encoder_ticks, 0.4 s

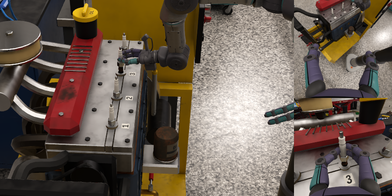R joints 95 43 -18 102 10 83 105, 238 -533 57, 52 -83 -20, -85 -53 0, 8, tips 0 -9 96, 8 9 97, -8 10 96. L joints 140 35 31 108 7 -42 0, 327 62 253, -2 -76 -65, -100 2 1, 83, tips 0 50 96, 8 -49 97, -8 -49 97. Torso joints 556. Camera 1011 414 789, -55 -60 -58, -74 67 1
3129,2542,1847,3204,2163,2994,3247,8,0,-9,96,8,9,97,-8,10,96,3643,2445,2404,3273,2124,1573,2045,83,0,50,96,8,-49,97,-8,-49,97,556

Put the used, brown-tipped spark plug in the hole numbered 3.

3098,2545,1870,3180,2167,2992,3245,0,0,7,87,8,-5,91,-8,-2,90,3643,2446,2404,3273,2124,1573,2045,83,0,50,96,8,-49,97,-8,-49,97,556
